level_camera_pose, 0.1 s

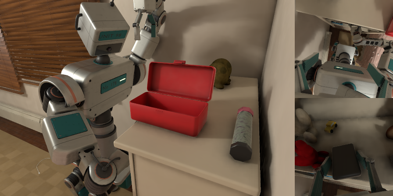R 166 611 721, 75 64 -16, -21 0 -98, 84. L -8 63 888, 0 100 0, -49 0 -87, 144. Camera 635, -2 38 92, 100 5 0
R541653430575564484479500402084 L498516472500600500451500413144

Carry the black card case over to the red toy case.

R542653430575564484479500402044
